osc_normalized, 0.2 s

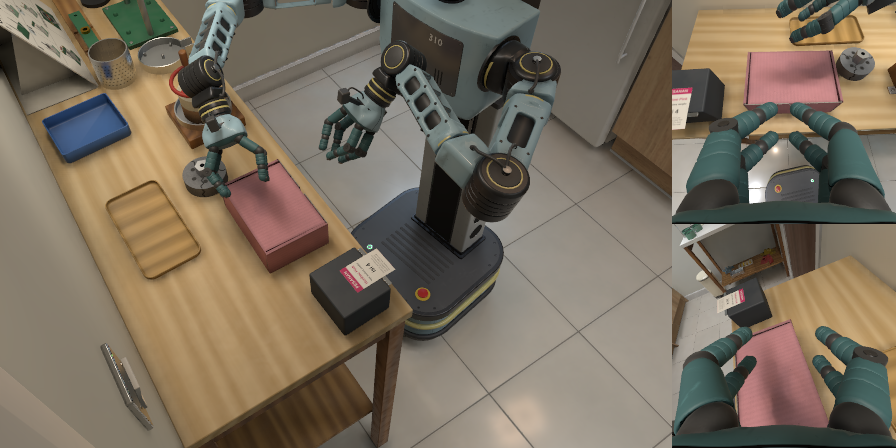R 586 -26 169, 22 79 -57, 89 -40 -22, 65, tips 18 -41 131, 19 41 131, -19 42 131, -19 -41 131. L 402 32 172, 69 -14 -71, -20 -98 0, 12, tips 19 14 131, 19 -14 132, -19 -14 131, -19 14 131. Base. Camera 940 683 1070, -38 -46 -81, -75 66 -2

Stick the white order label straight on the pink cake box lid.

[0.005, -0.002, -0.003, 0.000, 0.000, 0.000, -0.16, 0.000, 0.000, 0.000, 0.000, 0.000, 0.000, 0.000, 0.000, 0.000, 0.000, 0.000, 0.000, 0.003, -0.001, -0.003, 0.000, 0.000, 0.000, 0.78, 0.000, 0.000, 0.000, 0.000, 0.000, 0.000, 0.000, 0.000, 0.000, 0.000, 0.000, 0.000, -0.014, 0.005, 0.006]
